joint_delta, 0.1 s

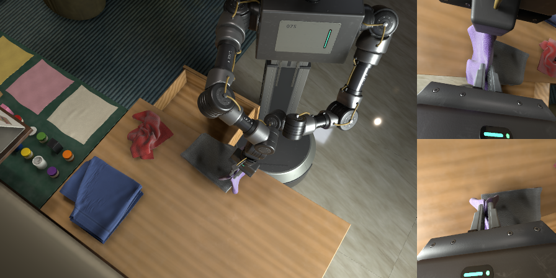R joints 91 11 -124 91 -76 -14 21, 546 -232 958, 18 -38 -91, -51 -83 24, 9. L joints 37 -8 -59 89 -58 -65 96, 446 -183 954, 35 -47 -81, -56 -80 22, 8. Torso joints 878. Base. Camera 1165 -241 2482, -45 -6 -89, -9 100 -3

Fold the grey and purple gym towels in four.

R514490476501496531515497 L502499502498501530493494 B500500500
